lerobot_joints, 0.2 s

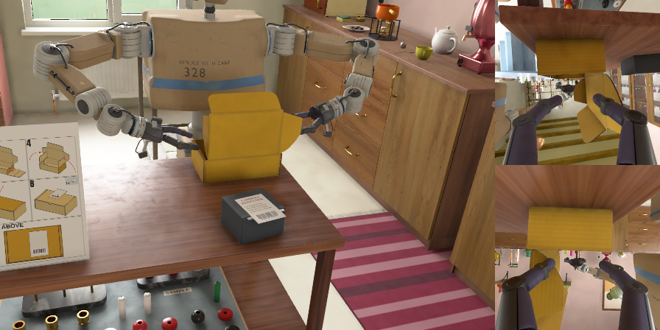R joints 92 57 -110 99 -11 44 -26, 413 -142 899, -1 94 -33, -100 -1 0, 69, tips 0 -43 146, 0 42 147. L joints 91 65 -106 105 -9 38 -23, 422 167 923, 14 -95 -29, 99 14 2, 47, tips 0 32 145, 0 -32 146. Torso joints 390. Base. Camera 1732 -436 1497, -84 30 -44, 31 95 6
{"right_j1.pos": 92.0, "right_j2.pos": 56.9, "right_j3.pos": -109.7, "right_j4.pos": 98.8, "right_j5.pos": -11.3, "right_j6.pos": 43.6, "right_j7.pos": -26.2, "right_grip.pos": 55, "right_thumb_x.pos": 0.0, "right_thumb_y.pos": -43.3, "right_thumb_z.pos": 146.0, "right_index_x.pos": 0.0, "right_index_y.pos": 42.2, "right_index_z.pos": 146.8, "left_j1.pos": 90.6, "left_j2.pos": 65.2, "left_j3.pos": -105.8, "left_j4.pos": 105.1, "left_j5.pos": -9.4, "left_j6.pos": 37.9, "left_j7.pos": -23.2, "left_grip.pos": 38, "left_thumb_x.pos": 0.0, "left_thumb_y.pos": 32.3, "left_thumb_z.pos": 145.5, "left_index_x.pos": 0.0, "left_index_y.pos": -31.6, "left_index_z.pos": 146.1, "t1.pos": 390.4, "forward.pos": 0.0, "left.pos": 0.0, "turn_left.pos": 0.0}

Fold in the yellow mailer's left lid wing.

{"right_j1.pos": 91.4, "right_j2.pos": 56.3, "right_j3.pos": -109.5, "right_j4.pos": 99.0, "right_j5.pos": -11.0, "right_j6.pos": 42.7, "right_j7.pos": -26.1, "right_grip.pos": 55, "right_thumb_x.pos": 0.0, "right_thumb_y.pos": -43.7, "right_thumb_z.pos": 145.9, "right_index_x.pos": 0.0, "right_index_y.pos": 42.7, "right_index_z.pos": 146.8, "left_j1.pos": 82.2, "left_j2.pos": 70.5, "left_j3.pos": -103.7, "left_j4.pos": 112.5, "left_j5.pos": 2.8, "left_j6.pos": 23.9, "left_j7.pos": -21.5, "left_grip.pos": 34, "left_thumb_x.pos": 0.0, "left_thumb_y.pos": 28.9, "left_thumb_z.pos": 145.5, "left_index_x.pos": 0.0, "left_index_y.pos": -26.6, "left_index_z.pos": 146.1, "t1.pos": 390.4, "forward.pos": 0.1, "left.pos": -0.2, "turn_left.pos": 0.0}
